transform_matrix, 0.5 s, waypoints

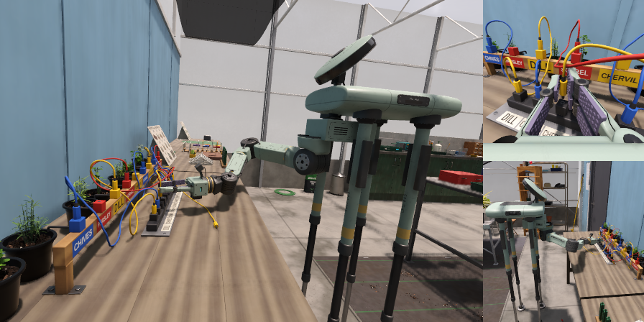R 796 107 919, 94 35 -3, 35 -94 2, 12. Base. Camera 654 966 1174, -14 -98 -16, -99 13 8
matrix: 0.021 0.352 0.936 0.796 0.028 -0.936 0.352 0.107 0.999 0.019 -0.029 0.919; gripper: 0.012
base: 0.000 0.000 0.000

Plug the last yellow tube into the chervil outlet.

gripper: 0.000
